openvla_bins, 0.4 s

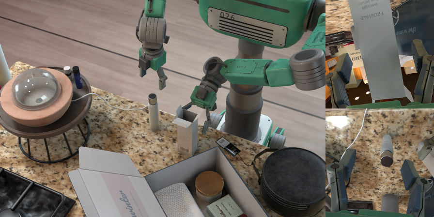R -33 -94 1668, -2 63 78, 75 52 -40, 71. L 89 58 1673, -44 86 -25, 87 34 -35, 89. Camera 1386, -3 -67 -74

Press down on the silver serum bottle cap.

128 128 128 128 128 128 156 145 97 140 128 128 128 196
